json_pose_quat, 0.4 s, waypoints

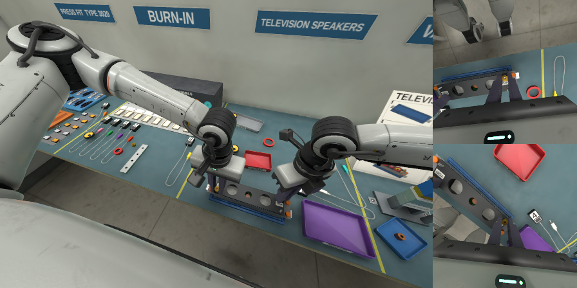R 379 -116 58, 0 0 -100, 56 -83 0, 16. L 343 85 58, 0 0 -100, 5 100 0, 16. Base. Camera 145 24 498, 64 21 -74, 31 -95 0
{"right": {"position": [0.379, -0.116, 0.058], "rotation": [0.001, 0.957, 0.291, -0.001], "gripper": 0.016}, "left": {"position": [0.343, 0.085, 0.058], "rotation": [0.000, 0.027, 1.000, 0.000], "gripper": 0.016}, "base": [0.000, 0.000, 0.000]}

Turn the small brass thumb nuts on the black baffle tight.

{"right": {"rotation": [0.001, 0.995, -0.097, -0.001], "gripper": 0.013}, "left": {"rotation": [0.000, 0.408, 0.913, 0.000], "gripper": 0.012}}
